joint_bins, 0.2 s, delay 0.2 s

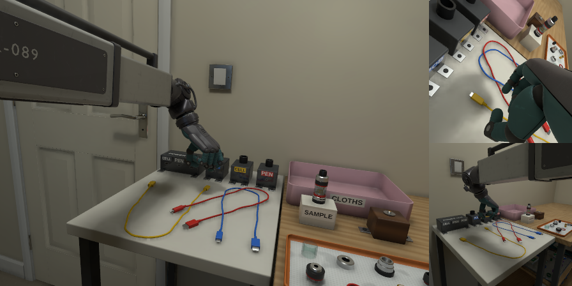R joints 5 84 183 -30 -87 96, 706 -141 61, 1 11 -99, -15 -98 -11, 13, tips 17 26 104, 17 70 106, 6 36 86, -8 32 78, -18 32 70. Torso joints 707. Base. Camera 36 -300 302, 96 18 -22, 20 -98 6

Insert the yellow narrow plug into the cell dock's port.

128 128 128 128 128 128 35 128 128 128 128 128 128 128 128 128 128 128 128 128 128 128 128 128 128 128
